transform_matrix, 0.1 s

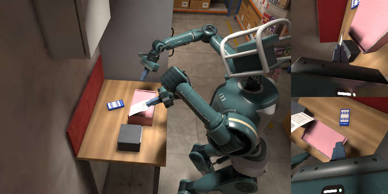R 575 -116 166, 26 47 -85, 87 -50 -1, 0. L 459 63 163, 77 51 -39, -38 -13 -91, 0. Base. Camera 138 839 988, 29 -67 -68, -91 -41 1
right matrix: 0.427 0.867 0.257 0.575 0.731 -0.498 0.466 -0.116 0.532 -0.011 -0.847 0.166; gripper: 0.000
left matrix: 0.516 -0.383 0.766 0.459 -0.851 -0.127 0.510 0.063 -0.098 -0.915 -0.391 0.163; gripper: 0.000
base: 0.000 0.000 0.000

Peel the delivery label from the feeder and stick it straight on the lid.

right matrix: 0.427 0.867 0.257 0.575 0.731 -0.498 0.467 -0.116 0.533 -0.012 -0.846 0.166
left matrix: 0.493 -0.394 0.776 0.482 -0.864 -0.120 0.489 0.014 -0.099 -0.911 -0.399 0.161
